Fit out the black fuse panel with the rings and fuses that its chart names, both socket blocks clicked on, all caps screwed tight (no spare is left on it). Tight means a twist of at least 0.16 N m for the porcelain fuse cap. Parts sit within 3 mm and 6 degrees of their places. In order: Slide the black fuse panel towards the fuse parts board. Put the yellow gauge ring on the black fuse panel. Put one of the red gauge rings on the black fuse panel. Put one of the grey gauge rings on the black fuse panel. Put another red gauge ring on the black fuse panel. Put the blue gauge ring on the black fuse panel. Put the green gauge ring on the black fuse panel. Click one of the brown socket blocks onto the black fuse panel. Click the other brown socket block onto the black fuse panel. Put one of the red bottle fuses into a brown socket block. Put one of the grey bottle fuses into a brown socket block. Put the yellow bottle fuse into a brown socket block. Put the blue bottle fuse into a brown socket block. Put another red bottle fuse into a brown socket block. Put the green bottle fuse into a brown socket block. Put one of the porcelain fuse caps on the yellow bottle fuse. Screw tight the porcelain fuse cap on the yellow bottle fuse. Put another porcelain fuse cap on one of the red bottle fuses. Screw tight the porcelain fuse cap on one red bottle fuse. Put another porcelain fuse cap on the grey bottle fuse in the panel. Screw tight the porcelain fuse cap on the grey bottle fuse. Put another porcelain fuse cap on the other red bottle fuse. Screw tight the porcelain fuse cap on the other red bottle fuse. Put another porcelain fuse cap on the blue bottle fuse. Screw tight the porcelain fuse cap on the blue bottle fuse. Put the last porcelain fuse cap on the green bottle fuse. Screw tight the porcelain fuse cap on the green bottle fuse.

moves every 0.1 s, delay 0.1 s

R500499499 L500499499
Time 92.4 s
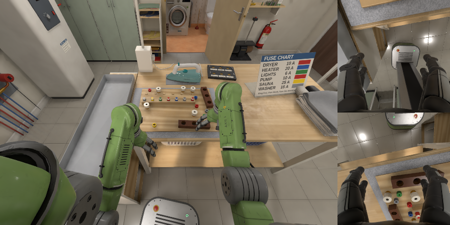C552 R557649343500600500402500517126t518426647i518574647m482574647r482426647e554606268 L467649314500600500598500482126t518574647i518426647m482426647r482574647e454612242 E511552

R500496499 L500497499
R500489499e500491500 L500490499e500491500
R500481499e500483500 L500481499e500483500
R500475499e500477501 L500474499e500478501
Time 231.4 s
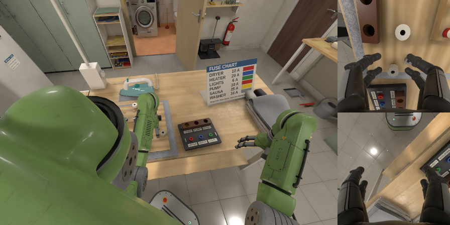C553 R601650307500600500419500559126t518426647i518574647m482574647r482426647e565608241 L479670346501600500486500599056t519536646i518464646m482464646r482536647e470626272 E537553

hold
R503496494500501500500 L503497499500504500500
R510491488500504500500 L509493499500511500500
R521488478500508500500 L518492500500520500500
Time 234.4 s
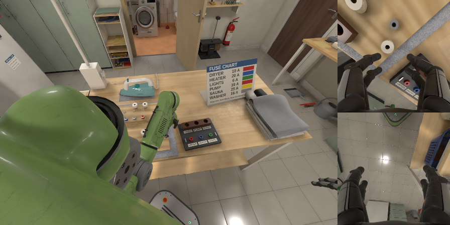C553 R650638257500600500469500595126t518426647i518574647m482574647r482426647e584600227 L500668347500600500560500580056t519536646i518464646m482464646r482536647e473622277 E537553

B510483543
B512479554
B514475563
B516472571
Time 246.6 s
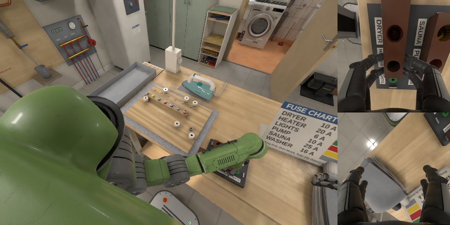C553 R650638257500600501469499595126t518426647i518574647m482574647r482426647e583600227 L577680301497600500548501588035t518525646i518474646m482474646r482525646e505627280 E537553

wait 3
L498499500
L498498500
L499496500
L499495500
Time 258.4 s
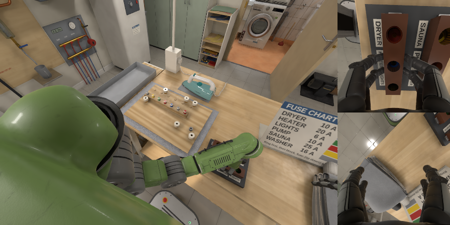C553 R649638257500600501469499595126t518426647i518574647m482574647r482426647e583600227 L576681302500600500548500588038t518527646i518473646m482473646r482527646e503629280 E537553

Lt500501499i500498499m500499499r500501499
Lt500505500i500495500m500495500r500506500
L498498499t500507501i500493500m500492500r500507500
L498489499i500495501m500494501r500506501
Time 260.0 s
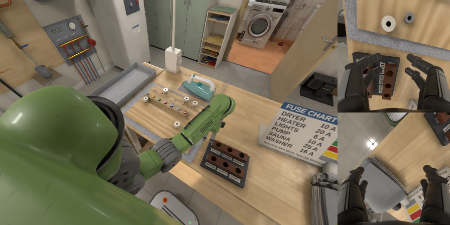C553 R650639257500600501469499595126t518426647i518574647m482574647r482426647e583601227 L556666342500600499537500593055t518536646i518465647m482464647r482536647e498622294 E537553

L473499550501495500500
L474500549501496500500
L474500549501496500500
L474500549501496500500i500499500
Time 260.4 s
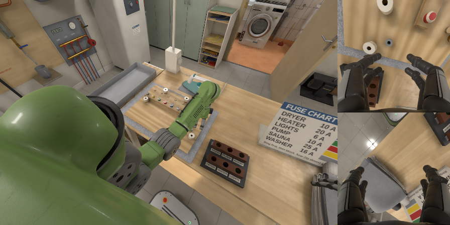C553 R650639257500600501469499595126t518426647i518574647m482574647r482426647e583601227 L545666362500600499531500595055t518536646i518465647m482464647r482536647e497619304 E537553

L474501548501496500500
L478504540501496500500
L484506529
L491504515
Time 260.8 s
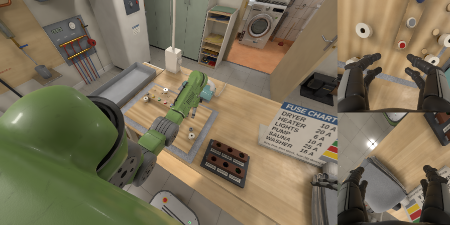C553 R650639257500600501469499595126t518426647i518574647m482574647r482426647e583601226 L535667381500600499525501597056t518536646i518464647m482464647r482536647e496615316 E537553

hold
hold
hold
hold
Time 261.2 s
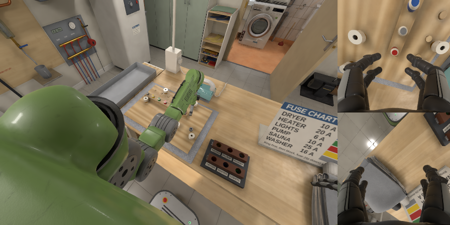C553 R650639257500600500469500595126t518426647i518574647m482574647r482426647e583601226 L533668385500600500524500597056t518536646i518464647m482464647r482536647e496615318 E537553

hold
L500501499
hold
L500500499
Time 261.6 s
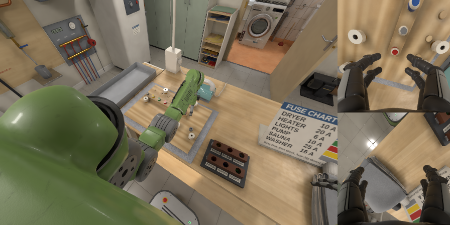C553 R650639257500600500469500595126t518426647i518574647m482574647r482426647e583601226 L533669385500600500524500597056t518536646i518464647m482464647r482536647e496615318 E537553

hold
hold
L498510501t500495500i500506500m500506500r500494500
L497520502t500489500i500511500m500511500r500489500
L497521501t500488500i500512500m500512500r500488500
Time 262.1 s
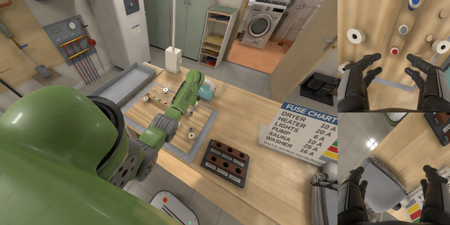C553 R650639257500600501469499595126t518426647i518574647m482574647r482426647e583601227 L533670386500600500525500597054t518535646i518465647m482465647r482535647e496615318 E537553

L499513501t500488500i500512500m500513500r500488500
Lt500489500i500512500m500513500r500488500
L499501499t500498500i500504499m500504499r500496499
Lt500492498i500513496m500512496r500488496
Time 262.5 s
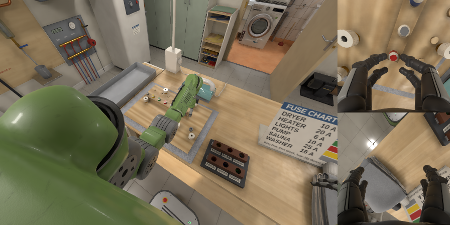C553 R650639257500600500469500595126t518426647i518574647m482574647r482426647e583601226 L533677386500600500524500597023t518519646i518480647m482481647r482520647e496617318 E537553

Lt500500501i500501500m500503500r500496500
Lt500493498i500509498m500509498r500492498
Lt500487495i500518493m500515494r500486495
Lt500482492i500525488m500521489r500480490
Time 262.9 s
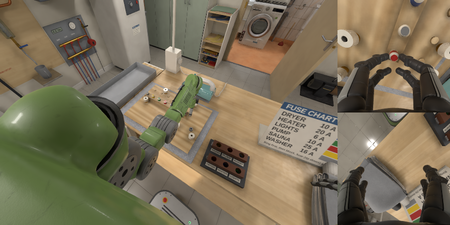C553 R650639257500600501469499595126t518426647i518574647m482574647r482426647e583601227 L533677386500600500524500597019t518517647i518483646m482488645r482512645e495617318 E537553

L499498499t500484492i500524489m500515492r500486492
L499488499t500483493r500486494
L500476498500499500500i500523490m500513494r500487494
L503462496
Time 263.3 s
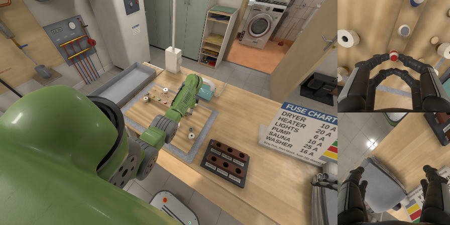C553 R650639257500600500469500595126t518426647i518574647m482574647r482426647e583601226 L533675386500600500525500597016t518516646i518484646m482495643r482506643e495617318 E537553

L508457489500499500500
L520468476500498500500t500485494i500522491m500512494r500489494
L531486463499498500500t500486494i500521491m500511495r500490495
L537497456499498500500t500486495i500520492m500510496r500491496
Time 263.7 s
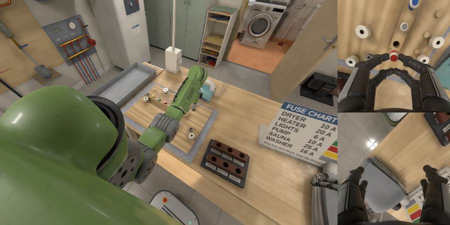C553 R650639257500600500469500595126t518426647i518574647m482574647r482426647e583601226 L537661382500600501522499597016t518516646i518484646m482495643r482506643e497613316 E537553

L538499456499498500500t500487495i500519492m500509496
L538499456499498500500i500518493r500492496
L538500457499498500500t500488495i500517493m500507496r500493496
L537500457500498500500t500489496i500516494m500506497r500494497
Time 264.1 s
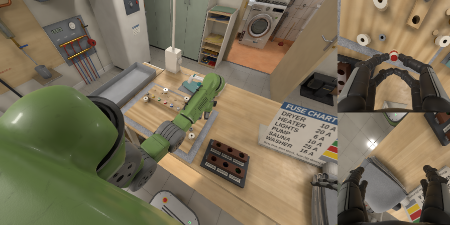C553 R650639257500600500469500595126t518426647i518574647m482574647r482426647e583601227 L553660364500600500520500598016t518516646i518484646m482495643r482506643e502615308 E537553

L537500456500497500500r500494498
L537499456
L537499457499498499500i500515495m500505498r500494498
L537499457499498499500t500490496r500495498
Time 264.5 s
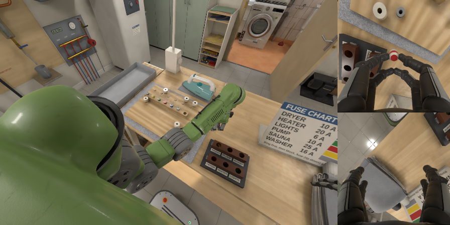C553 R650639257500600500469500595126t518426647i518574647m482574647r482426647e583601227 L569660347500600501516499599016t518516647i518484646m482495643r482507644e509616301 E537553

L537499457499497500500i500514495m500504498
L537500457r500496498
L534503459500498499500t500491496i500513495m500503498r500497498
L524512471t500492497m500503499
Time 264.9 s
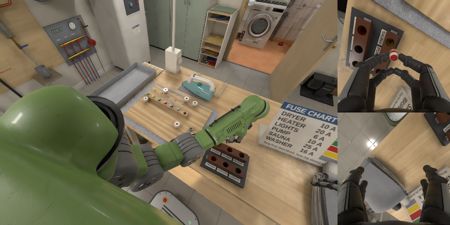C553 R650639257500600500469500595126t518426647i518574647m482574647r482426647e583601227 L585660329499600500513500599017t518516647i518484647m482494643r482507644e518615295 E537553

L512519484500499499500r500497499
L503515495t500490496i500515494m500506498r500495498
L499506500t500489496i500516494r500494497
hold
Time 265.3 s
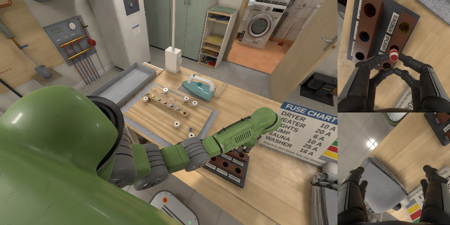C553 R649639257500600501469499595126t518426647i518574647m482574647r482426647e582601227 L592666321499600500511500599017t518516647i518484646m482494644r482507644e522617292 E537553

Lt500490496i500515494
Lr500495498
hold
L498499500
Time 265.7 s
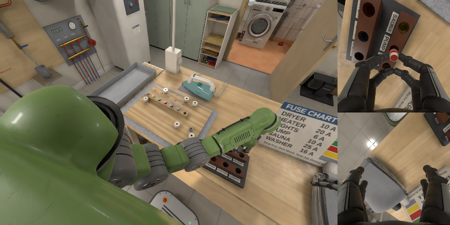C553 R649639257500600500469499595126t518426647i518574647m482574647r482426647e583601227 L592667321500600500511500599017t518516646i518484646m482494644r482507643e522617292 E537553

hold
hold
L497501500
L497505500501500500500
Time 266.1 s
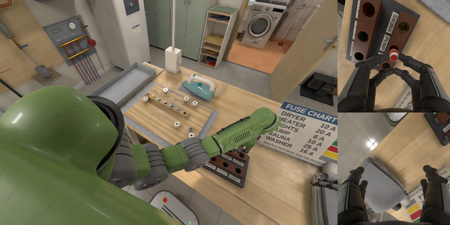C553 R649639257500600501469499595126t518426647i518574647m482574647r482426647e583601227 L592667321500600500511500599017t518516646i518484646m482494644r482507643e521617292 E537553

L497507500i500514495m500504498r500496498
L498507500502500500500
L498507500
L498508499
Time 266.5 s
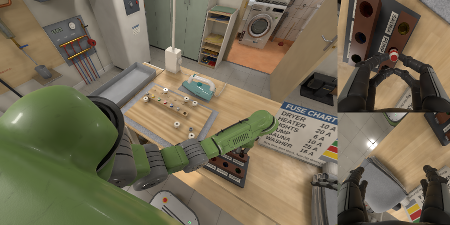C553 R649639257500600501469499595126t518426647i518574647m482574647r482426647e583601227 L591670322500600502511498599017t518516646i518484646m482494643r482507643e521618291 E537553

L498509499
L499509500
L499509500
L499509500
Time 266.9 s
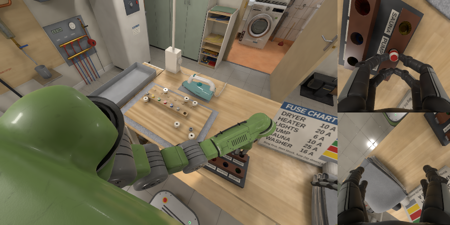C553 R649639257500600501469499595126t518426647i518574647m482574647r482426647e583601227 L591674322500600502511498599017t518516646i518484646m482494643r482507643e520620291 E537553

hold
L498501500
hold
hold
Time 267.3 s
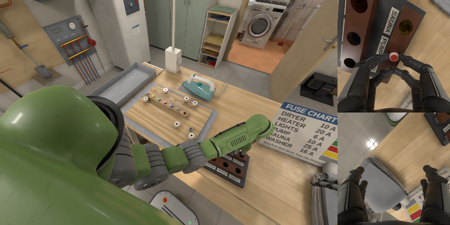C553 R649639257500600501469499595126t518426647i518574647m482574647r482426647e583601227 L591676322500600502511498599017t518516646i518484646m482494643r482507643e520620291 E537553

Lt500493497i500511496
L499500500t500497499i500504499m500501499r500499499
Lt500501500i500499500m500499500r500501500
Lt500501500i500499500m500499500r500501500
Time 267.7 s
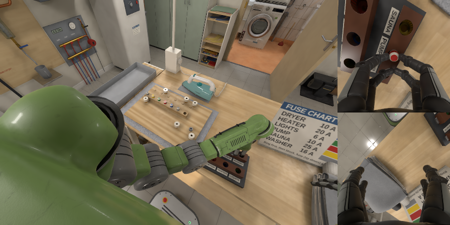C553 R649639257500600501469499595126t518426647i518574647m482574647r482426647e583601227 L592676322500600502511498599018t518517647i518483647m482494643r482508643e520620291 E537553

L498499499t500502500i500498500m500498500r500502500
Lt500502500i500498500m500497500r500503500
Lt500505500i500495500m500492501r500508501
L498497500t500510500i500490500m500483502r500516502
